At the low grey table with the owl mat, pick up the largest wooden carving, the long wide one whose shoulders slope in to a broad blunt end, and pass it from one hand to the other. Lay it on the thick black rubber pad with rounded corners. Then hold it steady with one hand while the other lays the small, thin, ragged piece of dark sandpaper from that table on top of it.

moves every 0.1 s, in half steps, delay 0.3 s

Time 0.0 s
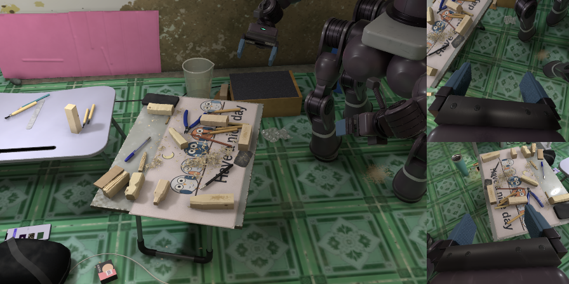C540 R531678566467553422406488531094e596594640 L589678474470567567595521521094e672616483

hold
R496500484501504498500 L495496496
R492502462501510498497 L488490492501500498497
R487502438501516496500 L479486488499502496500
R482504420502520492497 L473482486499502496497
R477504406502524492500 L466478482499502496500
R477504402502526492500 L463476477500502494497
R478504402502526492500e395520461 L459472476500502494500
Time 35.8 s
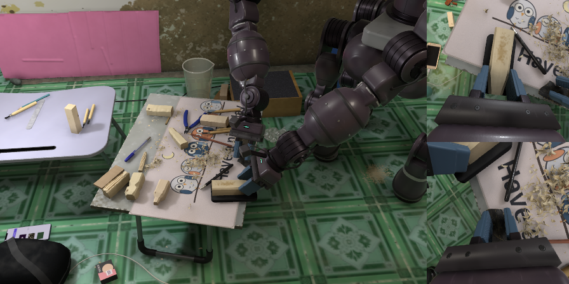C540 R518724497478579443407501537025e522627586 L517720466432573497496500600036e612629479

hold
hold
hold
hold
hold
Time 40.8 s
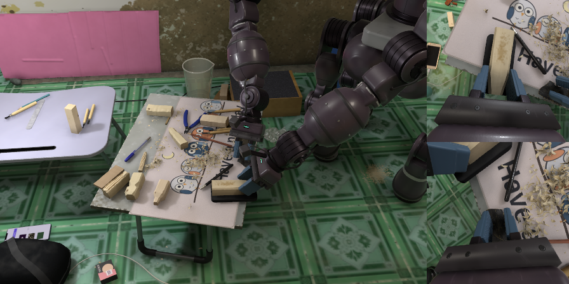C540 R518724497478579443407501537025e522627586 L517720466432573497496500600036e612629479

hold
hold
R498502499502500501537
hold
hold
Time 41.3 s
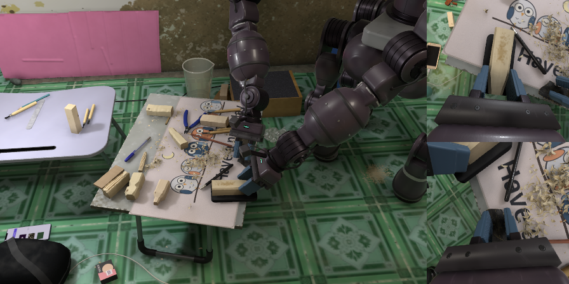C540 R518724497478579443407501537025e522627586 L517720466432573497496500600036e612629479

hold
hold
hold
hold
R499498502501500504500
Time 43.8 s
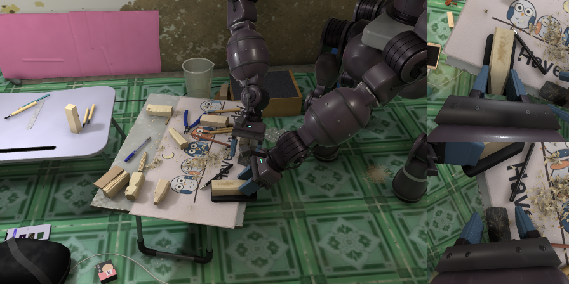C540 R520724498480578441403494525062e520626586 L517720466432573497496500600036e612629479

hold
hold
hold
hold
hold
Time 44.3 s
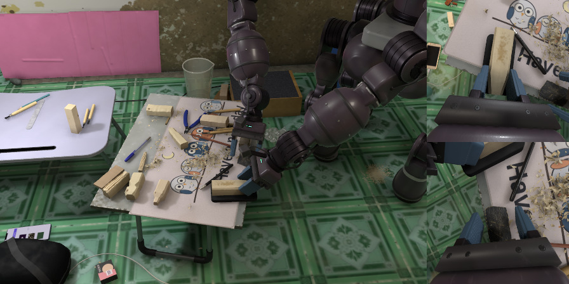C540 R520724498480578441403494525062e520626586 L517720466432573497496500600036e612629479

R500502500500500500493
hold
hold
hold
R500500500500500500493
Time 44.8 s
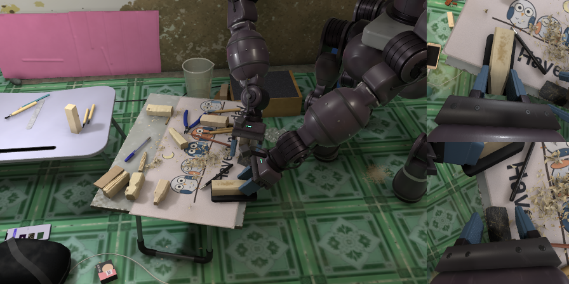C540 R520724498480578441403494525062e521626586 L517720466432573497496500600036e612629479

hold
R500500500500500500496
hold
hold
hold
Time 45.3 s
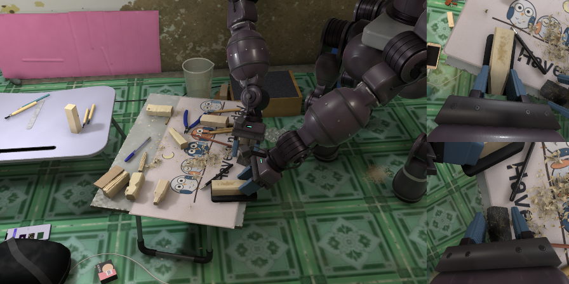C540 R520724498480578441403494525046e521626586 L517720466432573497496500600036e612629479

hold
R500502500
R500504500
hold
R500500500
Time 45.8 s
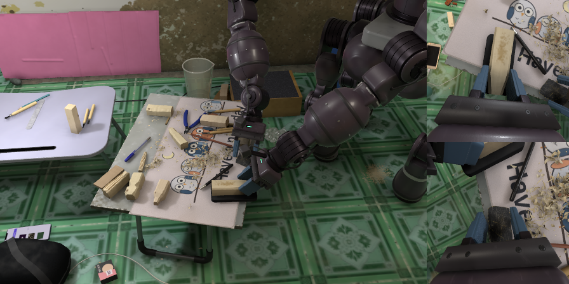C540 R520724498480578441403494525046e521626586 L517720466432573497496500600036e612629479

hold
hold
hold
hold
hold
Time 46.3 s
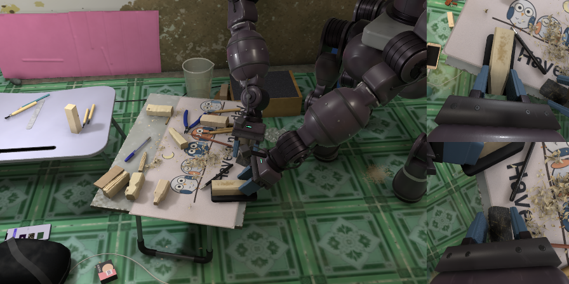C540 R520724498480578441403494525046e521626585 L517720466432573497496500600036e612629479

hold
R500502500500500500493
hold
hold
R500500500500500500504
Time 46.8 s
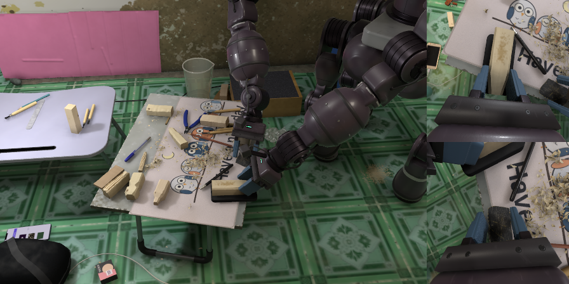C540 R520724498480578441403494525046e521626585 L517720466432573497496500600036e612629479

hold
R500502500501500498493
hold
R500502500500500500500
R500500500500500500504
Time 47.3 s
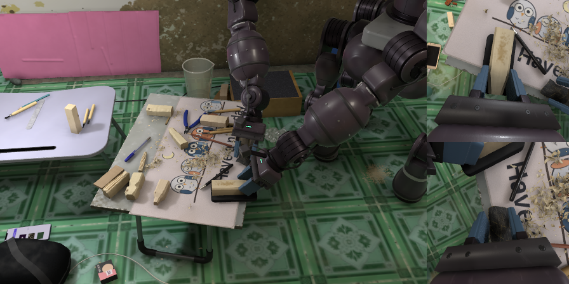C540 R520724498480579441403494525040e521626585 L517720466432573497496500600036e612629479

hold
R501502498500500500493
hold
R500500500
hold
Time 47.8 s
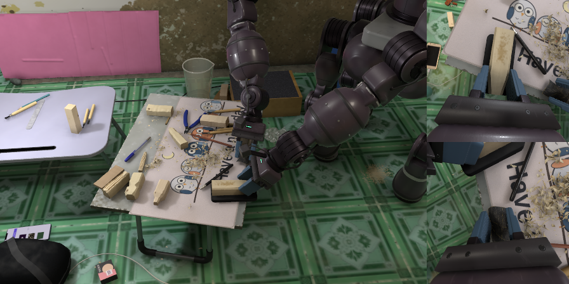C540 R520725497481579441403494525034e520626585 L517720466432573497496500600036e612629479

hold
hold
hold
hold
hold
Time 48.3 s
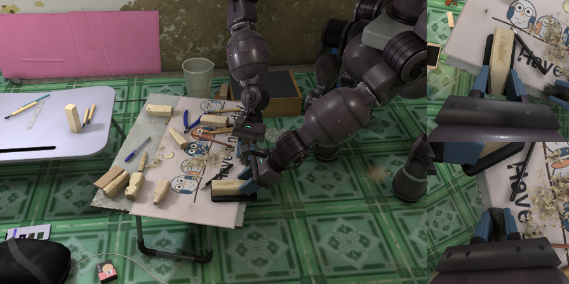C540 R520724497481579441403495525025e520626585 L517720466432573497496500600036e612629479

hold
R495482488
R492460479
R490434476
R494420479500496500500
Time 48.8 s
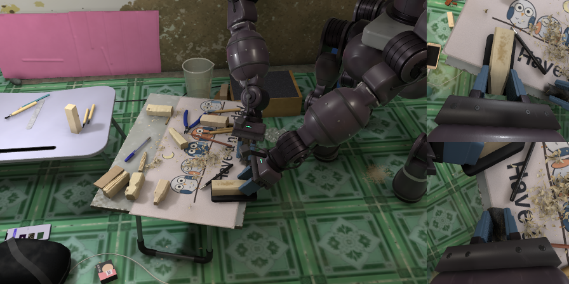C540 R519723497481579441403495525025e519625585 L517720466432573497496500600036e612629479

R484428468496486499500
R475448455495476496500
R469470449493470496500
R465482448493468496500
R466490451493468496500
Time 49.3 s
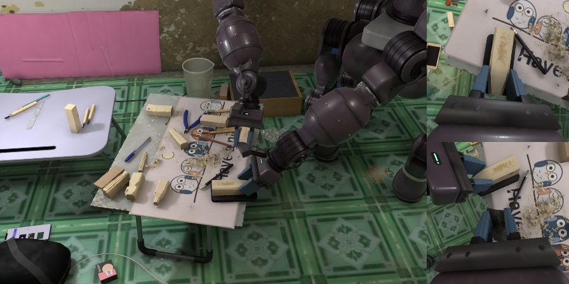C540 R515706489487578438401496516025e505614582 L517720466432573497496500600036e612629479

R468488453493470496500
R474490461495474496500
R476492468496478499500
R482494476496482499500
R487496482497488497500
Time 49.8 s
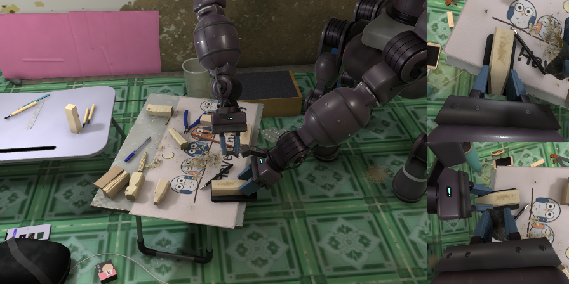C540 R507702476507573432401499488025e495605566 L517720466432573497496500600036e612629479

R493498490499494498503
hold
hold
hold
hold
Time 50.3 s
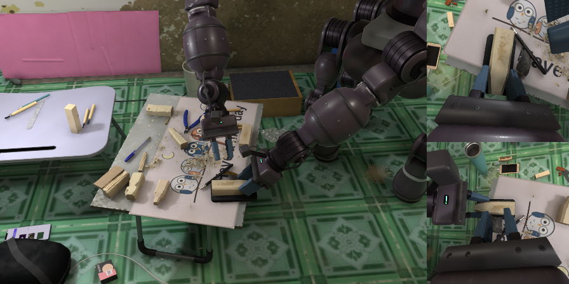C540 R504701472515572432402500479025e493602560 L517720466432573497496500600036e612629479

R500500500
hold
hold
hold
hold
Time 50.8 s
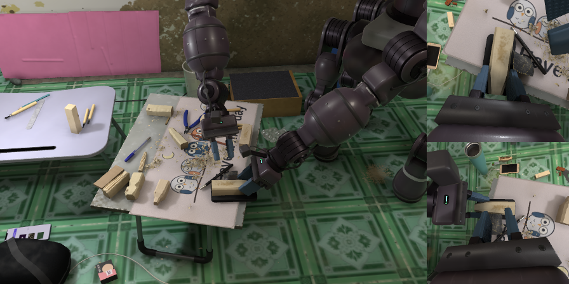C540 R504701472515572432402500479028e493602560 L517720466432573497496500600036e612629479

hold
hold
R507516510496508493512
R514534523492516485526
R518546532490520483500
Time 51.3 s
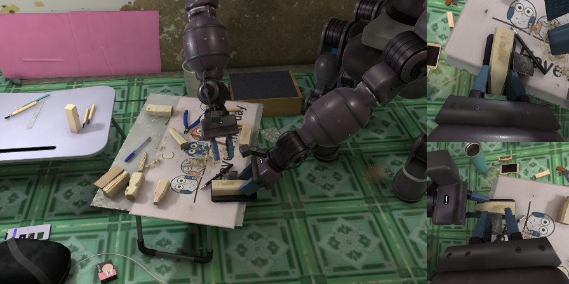C540 R504701472515572432402500479028e493602560 L517720466432573497496500600036e612629479

R515544527490520483500
R511542518493514488500
R505536506495506494500
R502520499
hold
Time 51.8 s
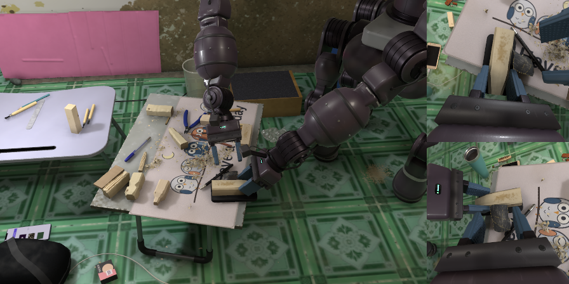C540 R508712478514565425401513493054e505617570 L517720466432573497496500600036e612629479

hold
hold
R500502500500500500497
R501506498
R501508498498498499500
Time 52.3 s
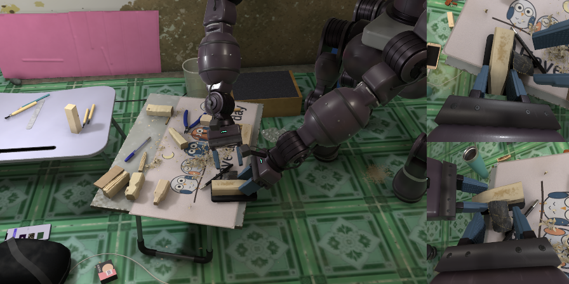C540 R508714478514564424401513494054e508619569 L517720466432573497496500600036e612629479

R501510498496496499500
R501512498496496499500
R501512496
R501510498498498499500
R501510498
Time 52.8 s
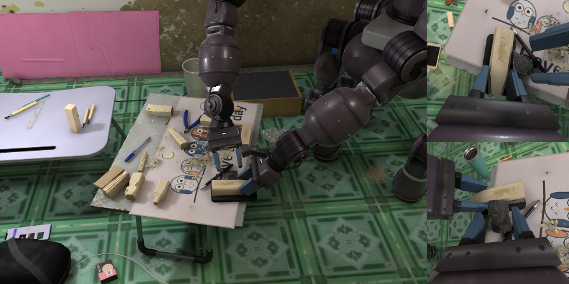C540 R508717477516562423401514491051e510621567 L517720466432573497496500600036e612629479

R501512498
R501512496
R501512498
R501510496
R501510498500498500500
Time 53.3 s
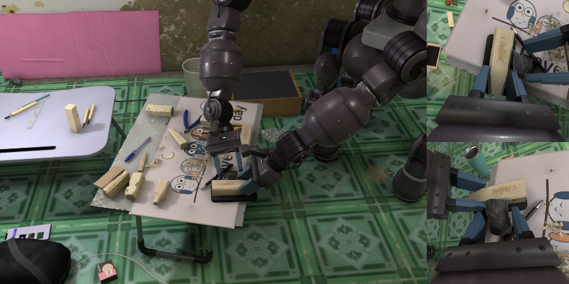C540 R508720476516561423401514490051e512623565 L517720466432573497496500600036e612629479

R501506498
hold
hold
hold
hold
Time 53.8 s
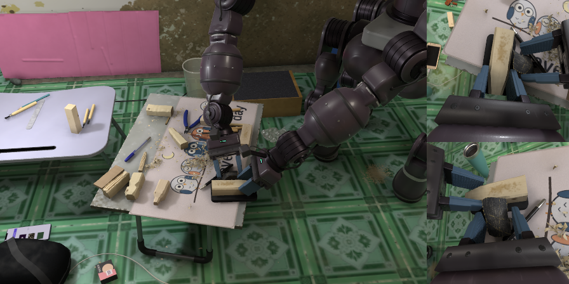C540 R508721476517561423402514489051e513624562 L517720466432573497496500600036e612629479

R500500500500500500493
hold
hold
R500500500500500500493
R500500500500500500493
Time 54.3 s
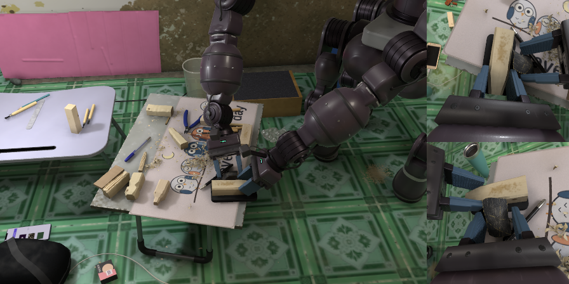C540 R508721476517561423402514489048e513624562 L517720466432573497496500600036e612629479

R500500500500500500493
R500500500500500500493
R500500500500500500493
hold
hold
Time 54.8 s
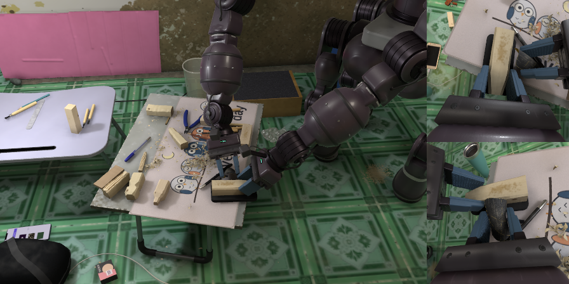C540 R508721476517561423402514489030e513624562 L517720466432573497496500600036e612629479

hold
hold
hold
hold
hold
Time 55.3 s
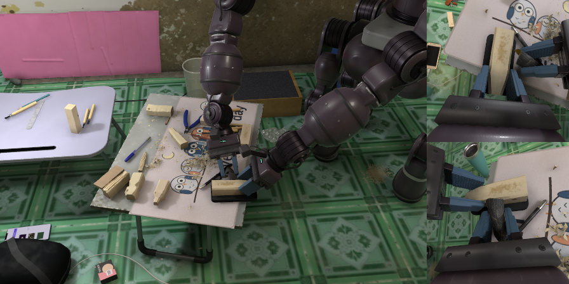C540 R508721476517561423402514489027e513624562 L517720466432573497496500600036e612629479

hold
hold
R495484503505498504500
R491466504511496505497
R485458500516494509496
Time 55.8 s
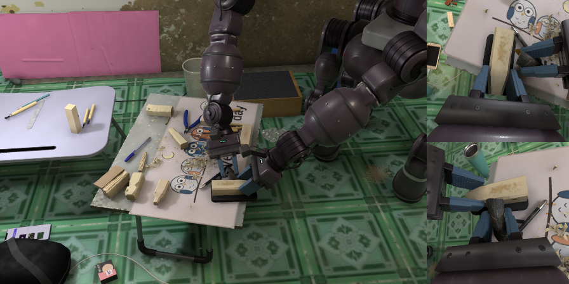C540 R508721476517561423402514489027e513624562 L517720466432573497496500600036e612629479

R487462494520492510508
R486470483522490511500
R488480478522490511503
R489486474522492511500
R489490472524492509500
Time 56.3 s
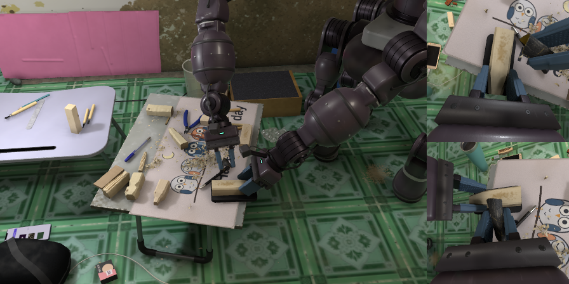C540 R505712474516573434401508485023e499610559 L517720466432573497496500600036e612629479

R492498469524490509500
R494506469522490511500
R500512473518492509500
R498510477514494508500
R500504487509498505500
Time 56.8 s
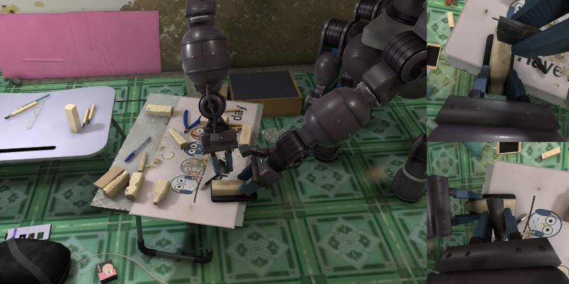C540 R503711467513586451403502478026e494595533 L517720466432573497496500600036e612629479

R499500496
hold
hold
R501500498
R501504496
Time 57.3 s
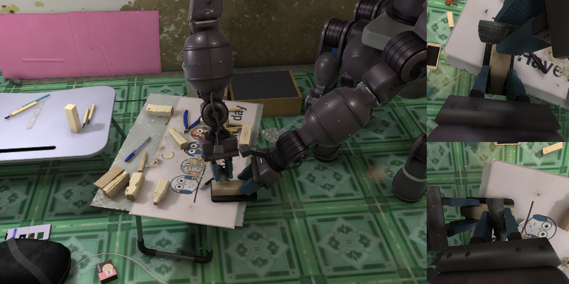C540 R502712464510590457403500476026e497593523 L517720466432573497496500600036e612629479

R500506494
R500508494
R500508494
R501508496
R500506500
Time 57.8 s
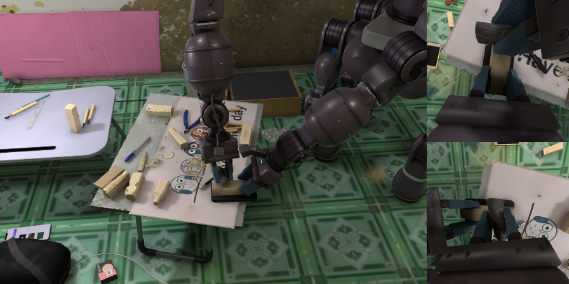C540 R502713463511590457403500476026e498594522 L517720466432573497496500600036e612629479

R500506500
R500506500
R500506500
R499504502
R502504501
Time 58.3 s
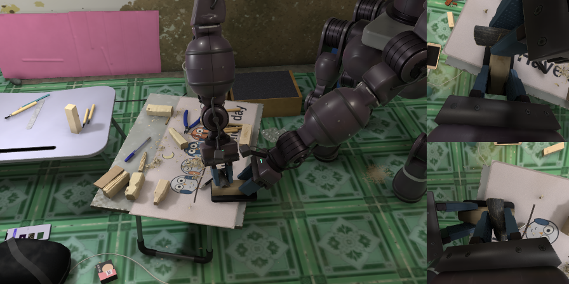C540 R502714462510590457403500476026e500596522 L517720466432573497496500600036e612629479

R500506500
R500500500 L500500500
hold
hold
hold
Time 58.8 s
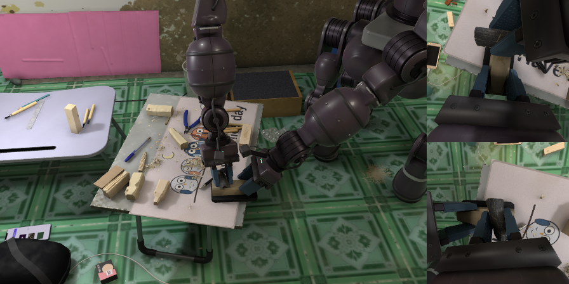C540 R502715462510590457403500476026e500596522 L517719466432573497496500600036e612629479

hold
hold
hold
R502500501500500500522
hold
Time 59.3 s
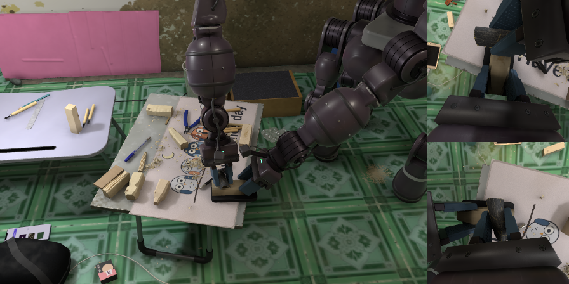C540 R502715462510590457403500476026e500596522 L517720466432573497496500600036e612629479

hold
hold
hold
hold
hold
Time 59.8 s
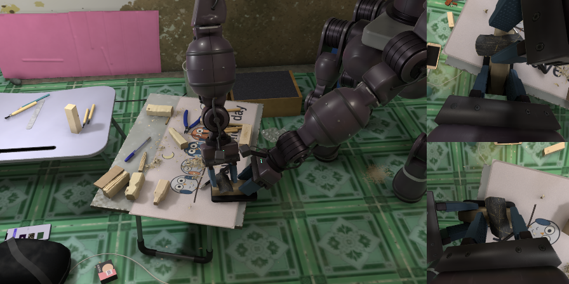C540 R503715462510590457403500476048e500596522 L517720466432573497496500600036e612629479

R498502499
hold
hold
R500488506494502498500
R501472511488504497500 L500500500500500500521
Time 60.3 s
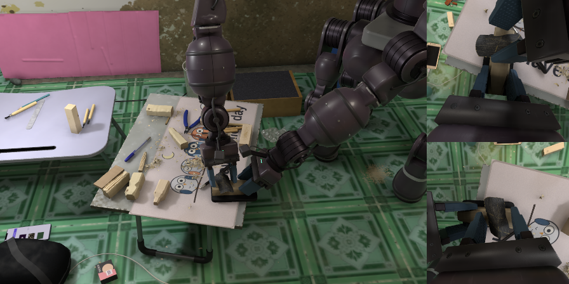C540 R502715462510590457403499476048e500596522 L517720466432573497496500600036e612629479

R499454516483506495500
R499442518476510495503
R494444521476516495500
R491454518478522496507
R488470511484526499500
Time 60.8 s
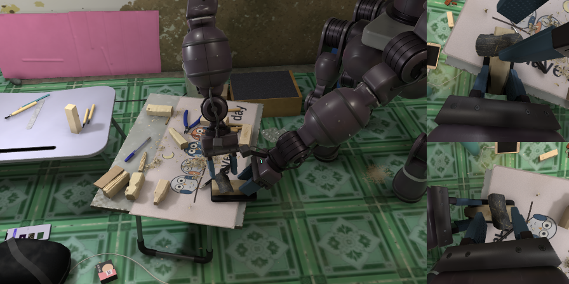C540 R503706466510584446402500481048e492594538 L517720466432573497496500600049e612629479

R488486513487530500512
R489492509490530499500
R488494511492530500505 L504500501
R491492510493530502500 L521496500
R495496509494528500500 L543490502
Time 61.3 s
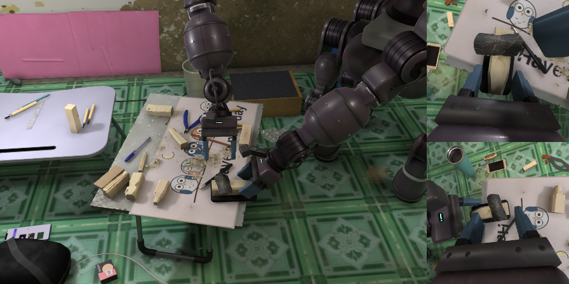C540 R500699470497576435400500505060e492600558 L517720466432573497496500600057e612629479

R496498505496518501500 L539490501e567534521
R498498501 Le531514492
R498500499500502500500 L501500498e509502476
Le505502474
Le505502474
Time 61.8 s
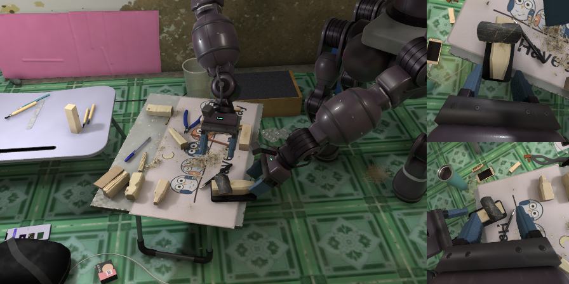C540 R498698472483573433403500524065e495605565 L523718466432573497496500600057e624635483

Le505500474
R500500500500500500503 L502498499e508500473
R504498501498510499500 L527486485500504500500e545512465
R508500502498522501505 L555472468499510502500e589524457
R512500501498528501500 L574460455501514502500e608522436
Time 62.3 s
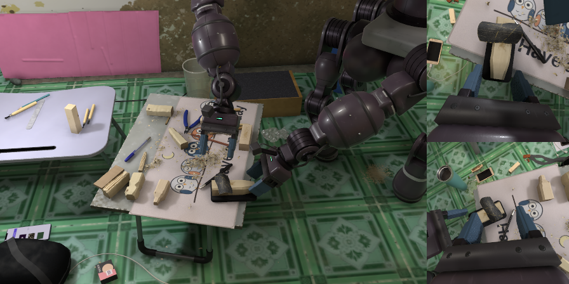C540 R498698472483573433403500525065e495605565 L523718466432573497496500600057e626635476

R513502498498530501504 L573452444503518505500e603508426
R516500494498530501500 L568450437503522505500e589500436
R520502495498532501500 L567448434501522504500e581492438
R518504497499532502500 L566448432501522504500
R518502497500532500505 L566448430502522507500
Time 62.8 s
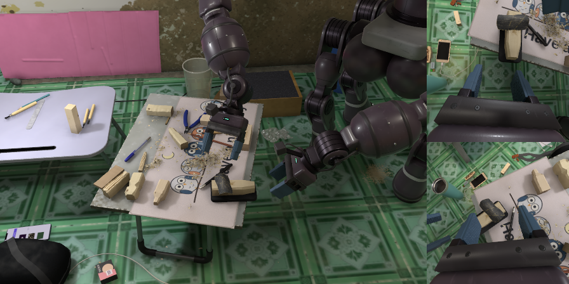C540 R501698471467571438412500547074e500612567 L540707453430571507509500600057e651639461

R518502497498532499500 L564448429502522507500
R519504499498530501500 L564448431501520504500
R518504497499530502500 L557452440501518504500
R518504495499532502500 L549460447501516504500
R517508492500532500500 L539470457501514502500
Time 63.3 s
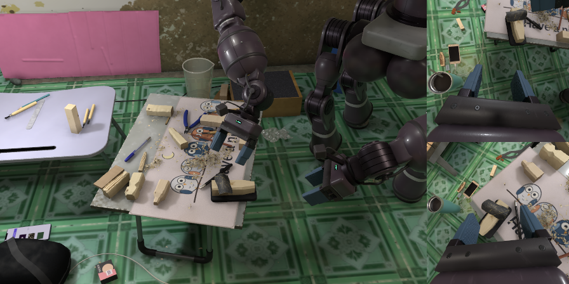C540 R506699471450570450430500571079e509620565 L558693435430568521528500596057e670631441

R517514492500532500500 L530476469501510502500e523478471
R515514490500532500500 L518486480501506502500
R517516490500530500500
R516514488500530500500
R518516489500532500500
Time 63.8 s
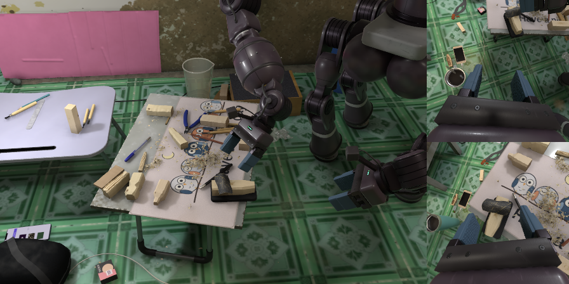C540 R511701469437570467454500589079e520628558 L568686425430566529538500592057e678625432

R518514489500532500500 L500500500
R517514490500530500500
R515514492500526500500
R514512494500524500500 L500500500
R512508495500518500500
